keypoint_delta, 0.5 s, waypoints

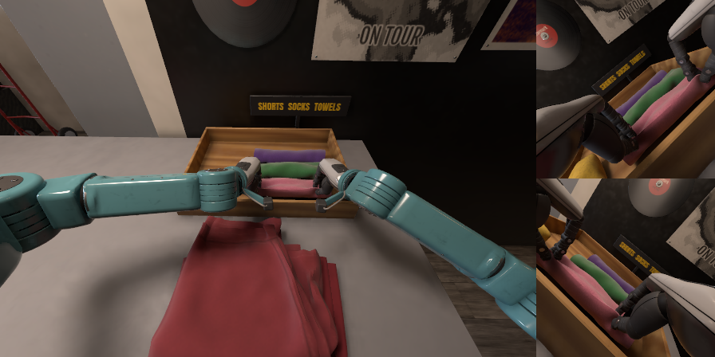R 139 409 409, -13 93 34, -9 -35 93, 3, tips 17 32 125, 22 50 126, 4 49 126. L -32 409 414, 14 94 32, -14 34 -93, 0, tips 16 -32 123, 21 -47 124, 5 -45 124. Base. Head 0 43. Camera 1285, 0 68 73, 100 0 0

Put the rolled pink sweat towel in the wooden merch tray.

R499501510500505473501512466t502536484i496476487m501488493 L501501509498506472498510473t503470487i498521488m500509495 B500500500
